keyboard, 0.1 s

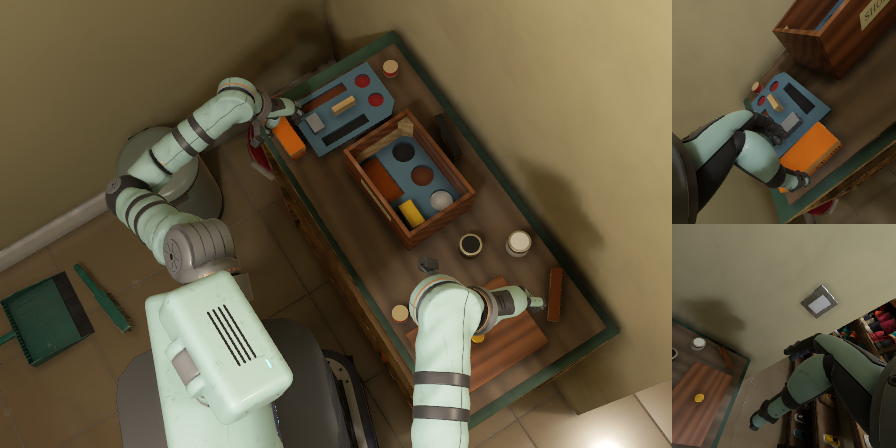R 149 1145 243, 0 100 0, 97 0 23, 81, tips 13 -10 103, 18 89 104, 3 90 105. L -243 1536 744, -12 99 -7, -83 -14 -54, 53, tips 13 -6 105, 17 -72 105, 3 -72 106. Base. Camera 1615, -8 95 32, 100 8 0

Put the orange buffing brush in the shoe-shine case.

L> f11 x10 thumb 0 -7 -1 index 0 4 0 middle 0 3 -1
